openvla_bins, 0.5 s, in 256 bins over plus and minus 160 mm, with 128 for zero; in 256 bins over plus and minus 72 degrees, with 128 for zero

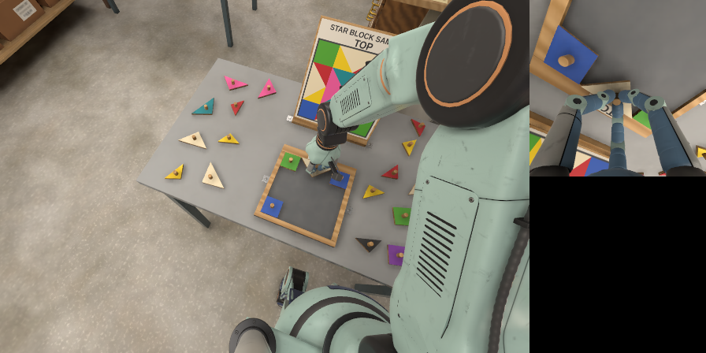R 163 -32 752, 1 39 92, -97 -21 10, 7, tips 0 -13 146, 9 5 146, -10 6 146. Base. Head 21 67. Camera 714, 0 -39 -92

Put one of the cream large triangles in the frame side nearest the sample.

128 128 131 128 128 128 0 128 122 131 136 133 133 120 132 133 128 128 128 128 128
